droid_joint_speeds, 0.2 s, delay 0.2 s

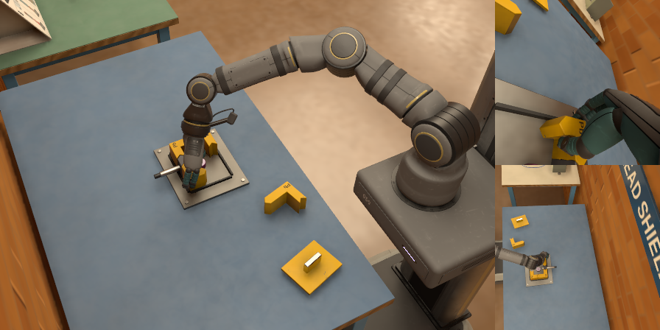R joints 76 72 60 68 -24 58 -93, 496 -286 41, 11 -12 -99, 56 83 -4, 26, tips 15 19 104, 15 58 105, 2 56 105. Torso joints 575. Base. Camera 745 511 1082, -28 -57 -77, -90 44 0

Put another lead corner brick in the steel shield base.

[0.04, -0.11, 0.05, 0.06, 0.04, 0.08, 0.02, 0.37, -0.005, -0.033, 0.000, 0.004, 0.042, 0.000, 0.005, 0.045, -0.004, 0.000, 0.000, 0.000, 0.00]
